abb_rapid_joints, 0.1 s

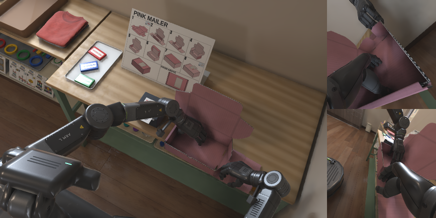R joints 29 31 -3 70 77 -94 -70, 462 -296 788, -11 23 -97, 34 92 18, 20, tips 15 29 125, 21 65 125, 4 65 125, -12 65 122, -27 67 109. L joints 75 -6 -111 28 -42 42 98, 579 -85 757, 17 -2 -99, 1 100 -2, 84, tips 15 4 124, 21 -96 125, 4 -94 126, -12 -97 121, -27 -96 107. Torso joints 295. Base. Camera -8 -250 1924, 48 24 -84, 47 -88 1
T_ROB_R: MoveAbsJ [29.0,30.8,-3.1,69.6,77.3,-94.2,-69.7], vmax, fine, tool0;
T_ROB_R: g_MoveTo 20.4;
T_ROB_R: Set_thumb [15.3,29.4,124.5];
T_ROB_R: Set_index [21.0,64.9,125.2];
T_ROB_R: Set_middle [4.3,64.7,125.3];
T_ROB_R: Set_ring [-12.1,64.8,121.6];
T_ROB_R: Set_little [-27.4,67.0,109.3];
T_ROB_L: MoveAbsJ [74.8,-6.1,-111.4,28.4,-41.7,41.8,97.6], vmax, fine, tool0;
T_ROB_L: g_MoveTo 84.1;
T_ROB_L: Set_thumb [14.7,4.1,124.2];
T_ROB_L: Set_index [21.0,-95.7,125.2];
T_ROB_L: Set_middle [3.7,-94.3,125.5];
T_ROB_L: Set_ring [-12.2,-96.8,121.2];
T_ROB_L: Set_little [-27.1,-95.7,106.7];
Set_torso [295.2];
Set_base [0.0,0.0,0.0];

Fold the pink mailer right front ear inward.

T_ROB_R: MoveAbsJ [34.0,28.0,-5.8,65.0,75.2,-92.8,-69.6], vmax, fine, tool0;
T_ROB_R: g_MoveTo 20.7;
T_ROB_R: Set_thumb [15.1,28.8,125.1];
T_ROB_R: Set_index [20.9,65.0,125.2];
T_ROB_R: Set_middle [4.3,64.9,125.2];
T_ROB_R: Set_ring [-12.3,64.8,121.7];
T_ROB_R: Set_little [-27.3,67.2,109.3];
T_ROB_L: MoveAbsJ [73.1,-6.9,-110.9,25.8,-41.5,42.2,95.4], vmax, fine, tool0;
T_ROB_L: g_MoveTo 69.1;
T_ROB_L: Set_thumb [14.7,-0.9,125.2];
T_ROB_L: Set_index [20.8,-94.2,126.2];
T_ROB_L: Set_middle [3.7,-94.6,125.5];
T_ROB_L: Set_little [-27.4,-97.3,106.6];
Set_base [0.1,0.0,0.0];
